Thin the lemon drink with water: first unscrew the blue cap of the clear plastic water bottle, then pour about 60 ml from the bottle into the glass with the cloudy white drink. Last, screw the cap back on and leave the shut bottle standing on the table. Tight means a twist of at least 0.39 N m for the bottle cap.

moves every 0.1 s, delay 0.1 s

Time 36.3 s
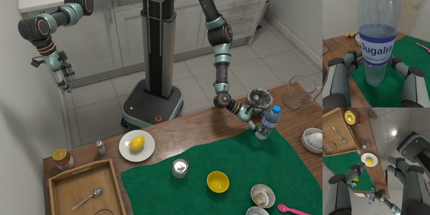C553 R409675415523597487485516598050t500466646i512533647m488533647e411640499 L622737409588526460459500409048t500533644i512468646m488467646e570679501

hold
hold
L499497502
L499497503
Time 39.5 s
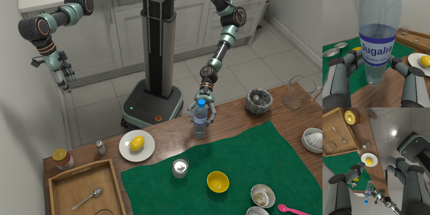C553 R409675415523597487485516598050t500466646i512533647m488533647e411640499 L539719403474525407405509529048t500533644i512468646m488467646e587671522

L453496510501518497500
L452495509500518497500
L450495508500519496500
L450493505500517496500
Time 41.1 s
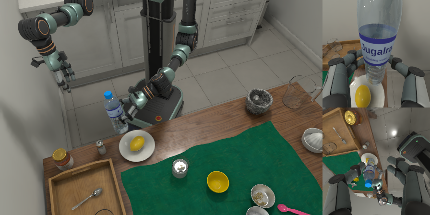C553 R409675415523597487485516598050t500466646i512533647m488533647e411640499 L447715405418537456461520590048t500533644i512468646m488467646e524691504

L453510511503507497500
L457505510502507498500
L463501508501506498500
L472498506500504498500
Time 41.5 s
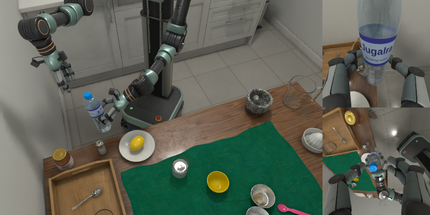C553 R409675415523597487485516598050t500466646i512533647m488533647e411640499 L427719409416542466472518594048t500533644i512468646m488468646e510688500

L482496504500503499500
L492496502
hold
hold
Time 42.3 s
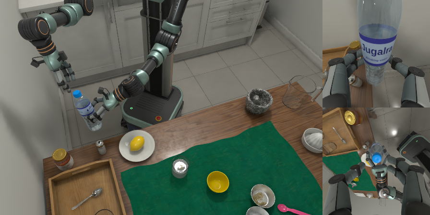C553 R409675415523597487485516598050t500466646i512533647m488533647e411640499 L420718410415543470475518595048t500533644i512468646m488468646e506686499

L502499501
hold
hold
hold
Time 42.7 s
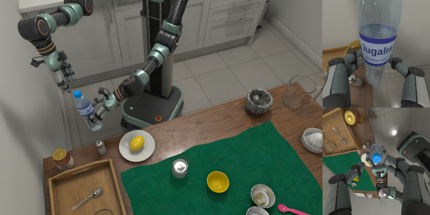C553 R409675415523597487485516598050t500466646i512533647m488533647e411640499 L420719410415543470475518595048t500533644i512468646m488468646e507687499

R503506502t500503500i500498500m500498500
R505514502499501501500t500507499i500495499m500495499
R507520501t500503500i500498500m500498500
R507521500499500501500t500507498i500494499m500494499
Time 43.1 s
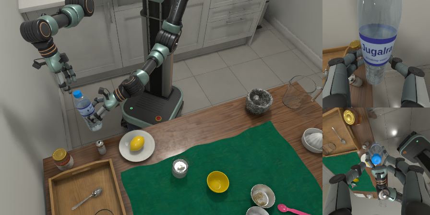C553 R410679416522597487486517598046t500468645i512532647m488532647e412642499 L420719410415543470475518595048t500533644i512468646m488468646e507687499

R506519500t500499500i500499500m500499500
R504515500
R502508501
hold
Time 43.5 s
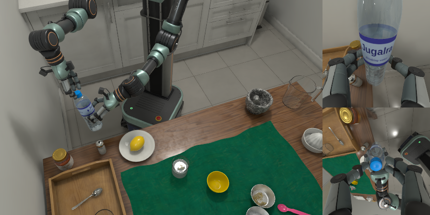C553 R412687414521597486486517597040t500471645i512529646m488529646e414645500 L420719410415543470475518595048t500533644i512468646m488468646e506687499

hold
hold
R501498502500500501500
hold
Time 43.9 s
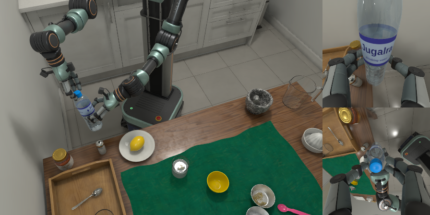C553 R412688414521597486486517597042t500470645i512529646m488529646e414645500 L420719410415543470475518595048t500533644i512468646m488468646e506687499

Rt500502500i500499500m500499500
R501499502499501501500t500510498i500493499m500493499
Rt500504500i500496500m500496500
Rt500504501i500496501m500496501
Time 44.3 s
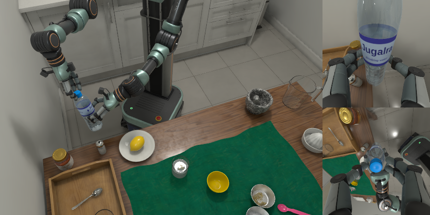C553 R412688414520597486486517597034t500475644i512526646m488526646e415646501 L420719410415543470475518595048t500533644i512468646m488468646e506687499

Rt500502501i500497501m500497501
Rt500504500i500496500m500496500
Rt500505500i500495500m500495500
Rt500499500i500495500m500495500
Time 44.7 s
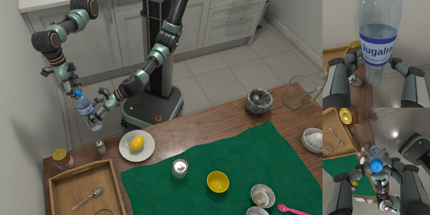C553 R412688414520597485486517597029t500477645i512523647m488523647e415646501 L420719410415543470475518595048t500533644i512468646m488468646e506687499

Rt500499500i500495500m500499500
Ri500495500
Ri500495500m500501500
Rt500502500i500499500m500498500
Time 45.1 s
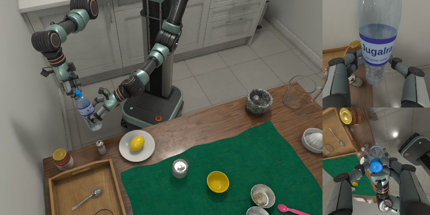C553 R412688414520597485486517597026t500476646i512517647m488521647e415646501 L420719410415543470475518595048t500533644i512468646m488468646e506687499

Rt500514496i500491497m500489497
Rt500520492i500486494m500485494
Rt500517494i500488495m500487496
Rt500519492i500486494m500485494
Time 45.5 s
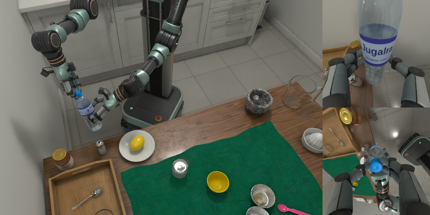C553 R412688414520597485486517597022t500478645i512516647m488519646e415646501 L420719410415543470475518595048t500533644i512468646m488468646e506687499

Rt500522490i500484493m500483493
hold
Rt500521491
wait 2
R501498502
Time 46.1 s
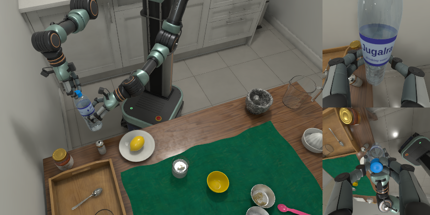C553 R412688414520597486486517597021t500479645i512515646m488519646e415646501 L420719410415543470475518595048t500533644i512468646m488468646e506687499

hold
hold
R501498502
hold
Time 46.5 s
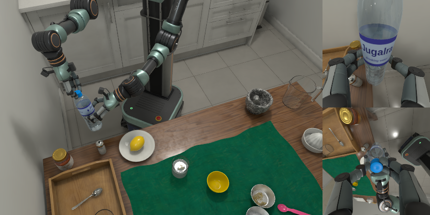C553 R413688414520597486486517597021t500479645i512515646m488519646e415646501 L420719410415543470475518595048t500533644i512468646m488468646e506687499

R501498502500499501500
R500498502498493501500
R500498502497487502500
R500498502497485502500
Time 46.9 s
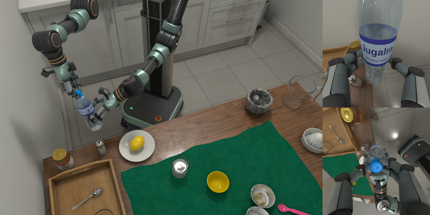C553 R413688414519597485479519596020t500479645i512515646m488519646e416646501 L420719410415543470475518595048t500533644i512468646m488468646e507687499

R501498502497485502500t500524489i500482492m500480492
R500498502497486502500t500527487i500480491m500478491
R500498502497487502500t500529485i500477489m500476490
R500498501497487502500
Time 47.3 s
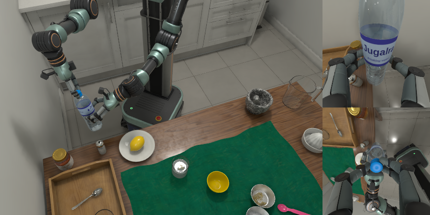C553 R413688414519597486459521589020t500480645i512515646m488519646e415645500 L420719410415543469474518595048t500534645i512469645m488469645e506687500

R501498501497488502500
Ri500481491m500474489
hold
hold
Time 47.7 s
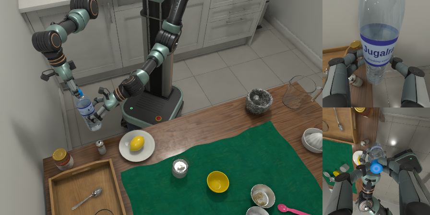C553 R413688414519597486449522583018t500480644i512512645m488519646e416645500 L420719410415543468474518595048t500534645i512469645m488469645e506687500

R500498502498494501500
R500498502497489502500
R501498502497488502500i500483492m500474488
R501497502497488502500
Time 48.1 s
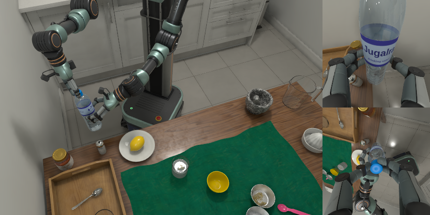C553 R413688414519597485441523578017t500480644i512511644m488519646e416646500 L420719410415543468474518595048t500535645i512470645m488469645e506687500

R500497501497488502500 Lt500467489i500523494m500523494
R500498501498489501500i500485493m500473488
R500498502499493501500i500496499m500469486
Ri500503502m500468485
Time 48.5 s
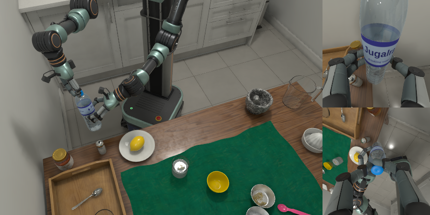C553 R413688414519597486430523567009t500484643i512498639m488522647e415645500 L420719410415543469474519595048t500535645i512470645m488469645e506687500

Ri500506504m500467484
R500498503499499500500
L500498501
hold
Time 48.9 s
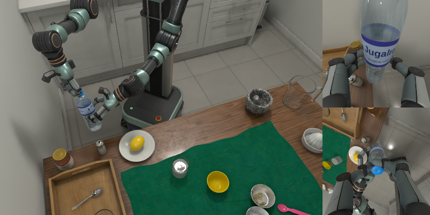C553 R413688414519597486430523567009t500484643i512499640m488522647e416645500 L420719410415543469475519595048t500535645i512470645m488469645e506687500

R501498502t500519491i500505503m500474489
Rt500507498i500502501m500490498
Rt500499500i500501500m500501500
R500498502t500498500i500502500m500502500
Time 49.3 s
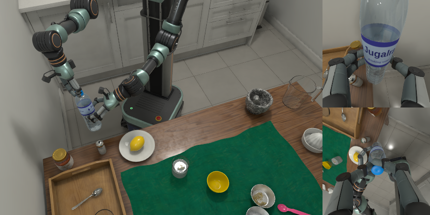C553 R413688414519597486429523567011t500483644i512499640m488523647e416645500 L420719410415543469475519595048t500535645i512470645m488469645e506687500

Rt500497499i500504500m500503499
Rt500497500i500505501m500504500
Rt500488501i500522505m500508500
Rt500486501i500528506m500505500
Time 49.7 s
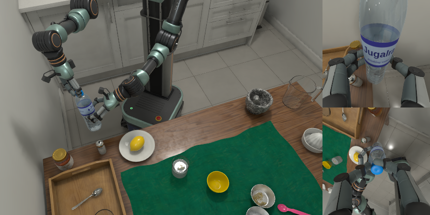C553 R413687414519597485429524566022t500477644i512506641m488528647e416645500 L420719410415543469475519595048t500535645i512470645m488469646e507687499

Rt500491501i500531505m500502500
Rt500498501i500520503
Ri500506501
Ri500498501
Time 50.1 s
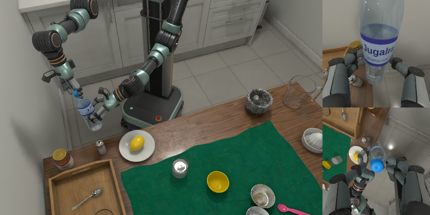C553 R413688414519597486429524566046t500469645i512534647m488530647e416645500 L420719410415543470475518595048t500534645i512469645m488469646e506687499

Ri500496500
Ri500497500
hold
Rt500503500i500496500m500496500
R500499504499500500500t500504499i500497499m500497499
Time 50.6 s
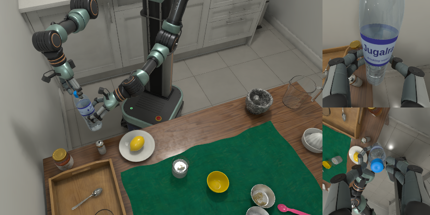C553 R413688414519597486429524566043t500470645i512530647m488530647e416645500 L420719410415543470475518595048t500534645i512469645m488469646e506687499

R500500505498500500500t500511497i500491498m500491498
Rt500505500i500495500m500495500
R500499503t500503501
Rt500496502i500497501m500497501
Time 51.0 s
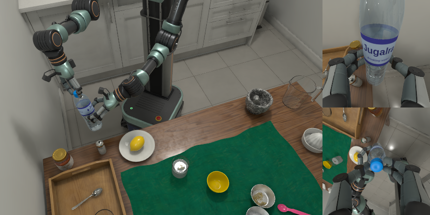C553 R413688415519597484429525566029t500477644i512524646m488523646e416648501 L420719410415543470475518595048t500534645i512469645m488469646e506687499

Ri500496500m500496500
Rt500497500i500495500m500495500
Ri500495500m500495500
Ri500495500m500495500
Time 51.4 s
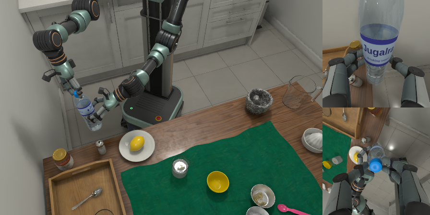C553 R413688415519597484429525566029t500473646i512520646m488519647e416648501 L420719410415543470475518595048t500534645i512469645m488469646e506687499

Ri500495500m500501500
Ri500495500
Ri500495500
Rt500505499i500497499m500496499
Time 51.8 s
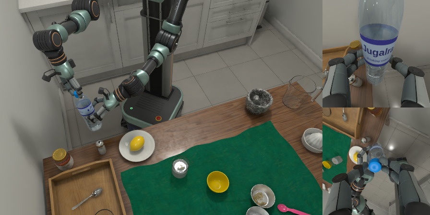C553 R413688415519597484429525566027t500473645i512515647m488519647e416648501 L420719410415543470475518595048t500534645i512469645m488469646e506687499

Rt500513496i500492496m500489496
Rt500516495i500490495m500487496
Rt500515495i500488495m500488496
Rt500518494i500487495m500485495
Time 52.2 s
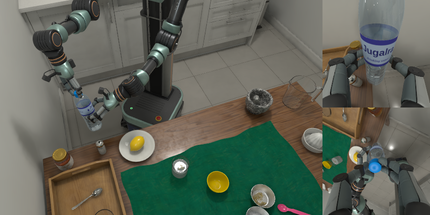C553 R413688415519597484429525566022t500476645i512513646m488517646e416648501 L420719410415543470475518595048t500534645i512469645m488469646e506687499

Rt500521492i500485494m500483494
hold
Rt500522491i500484493m500482493
R500499502500499500500
R500499501499493501500
